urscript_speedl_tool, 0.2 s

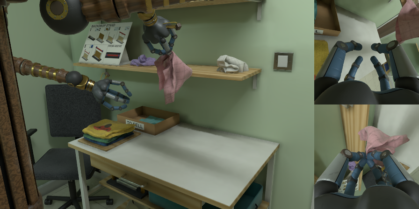R 40 103 1242, 35 71 61, -86 50 -9, 5, tips 0 -14 176, 12 1 174, 0 10 173, -9 -1 173. L -174 358 1345, 90 44 4, 43 -90 10, 45, tips 0 32 179, 32 0 179, 0 -32 179, -32 0 179. Base. Camera 617, -1 28 96, 100 4 0

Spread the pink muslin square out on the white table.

speedl(in_tool([0.065, 0.062, -0.011, 0.00, 0.00, 0.00]), a=5) # right
rq_move(255) # right
set_thumb([0.000, 0.000, 0.000]) # right
set_index([0.000, 0.000, 0.000]) # right
set_middle([0.000, 0.000, 0.000]) # right
set_ring([0.000, 0.000, 0.000]) # right
speedl(in_tool([0.000, 0.000, 0.000, 0.00, 0.00, 0.00]), a=5) # left
rq_move(197) # left
set_thumb([0.000, 0.000, 0.000]) # left
set_index([0.000, 0.000, 0.000]) # left
set_middle([0.000, 0.000, 0.000]) # left
set_ring([0.000, 0.000, 0.000]) # left
set_base([0.000, 0.000, 0.00])
